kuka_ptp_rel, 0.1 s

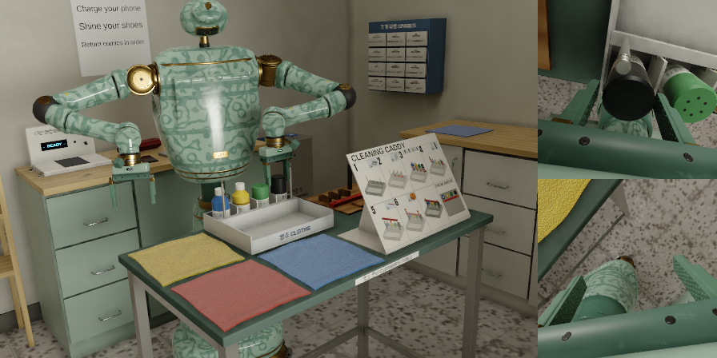R joints 13 81 -45 140 72 -87 103, 273 -333 114, 16 -4 -99, -29 -96 0, 110. L joints 72 43 -98 130 93 -100 136, 304 152 121, 1 1 -100, 26 -97 -1, 68. Torso joints 414. Base. Camera 1879 -486 610, -90 35 -27, 37 93 -5

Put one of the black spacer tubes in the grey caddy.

L: PTP_REL {A1 1.03, A2 0.09, A3 0.18, A4 0.58, A5 1.33, A6 -0.49, A7 0.47}
